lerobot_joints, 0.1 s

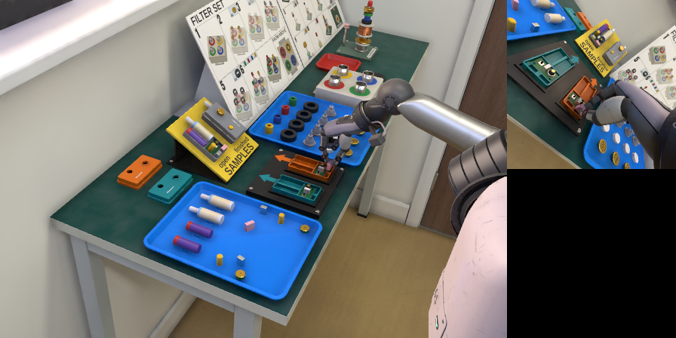R joints 127 136 63 114 -109 -64 -7, 298 -493 48, 0 0 -100, 98 -19 0, 0, tips 14 32 105, 14 48 105, 6 37 57, -9 35 50. Torso joints 729. Base. Camera 259 443 697, 17 -78 -60, -96 -26 6
{"j1.pos": 127.2, "j2.pos": 135.6, "j3.pos": 62.8, "j4.pos": 113.9, "j5.pos": -108.8, "j6.pos": -63.9, "j7.pos": -7.2, "grip.pos": 0, "thumb_x.pos": 13.6, "thumb_y.pos": 31.6, "thumb_z.pos": 104.7, "index_x.pos": 13.7, "index_y.pos": 48.0, "index_z.pos": 105.2, "middle_x.pos": 5.7, "middle_y.pos": 36.7, "middle_z.pos": 56.7, "ring_x.pos": -8.5, "ring_y.pos": 34.6, "ring_z.pos": 49.9, "t1.pos": 729.1, "forward.pos": 0.0, "left.pos": 0.0, "turn_left.pos": 0.0}

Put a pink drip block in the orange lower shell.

{"j1.pos": 127.0, "j2.pos": 135.9, "j3.pos": 62.7, "j4.pos": 113.4, "j5.pos": -108.4, "j6.pos": -63.4, "j7.pos": -8.5, "grip.pos": 0, "thumb_x.pos": 13.7, "thumb_y.pos": 36.7, "thumb_z.pos": 102.6, "index_x.pos": 14.3, "index_y.pos": 43.4, "index_z.pos": 103.5, "middle_x.pos": 5.6, "middle_y.pos": 36.6, "middle_z.pos": 56.5, "ring_x.pos": -8.5, "ring_y.pos": 34.6, "ring_z.pos": 49.8, "t1.pos": 729.1, "forward.pos": 0.0, "left.pos": -0.2, "turn_left.pos": 0.0}
